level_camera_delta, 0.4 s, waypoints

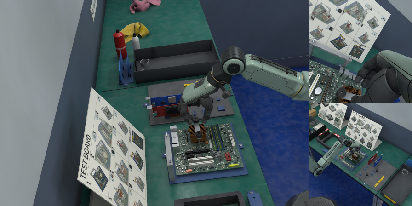R 41 870 1021, 0 100 0, -97 0 24, 29, tips 19 32 148, 31 80 150, 8 81 150, -13 48 80. Base. Camera 991, -8 61 79, 99 12 0

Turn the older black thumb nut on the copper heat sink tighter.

R501515482499445500501t500500500i500500500m500500500r500500500 B500500500
